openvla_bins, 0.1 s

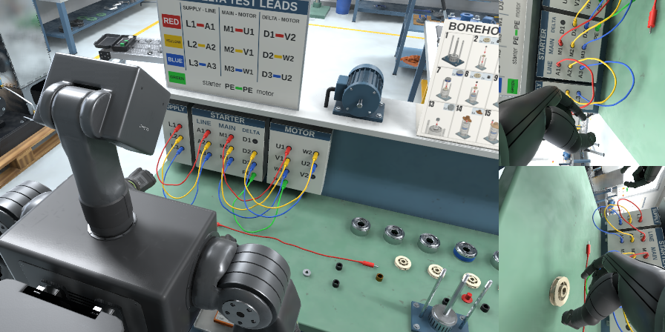R -46 253 1065, 48 45 75, -49 -57 66, 38, tips 12 5 105, 13 74 105, 5 36 62, -9 34 56, -18 33 50. L -314 66 1150, -34 22 91, -68 62 -40, 12, tips 13 -22 104, 13 -56 106, 5 -36 63, -8 -34 55, -17 -32 50. Base. Camera 889, 2 -79 -61

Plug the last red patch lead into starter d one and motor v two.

128 132 131 125 129 127 120 128 128 128 128 128 128 128 128 128 128 128 128 128 128 128 128 128 128 128 128 128 39 128 128 128 128 128 128 128 128 128 128 128 128 128 128 128 128 128 128
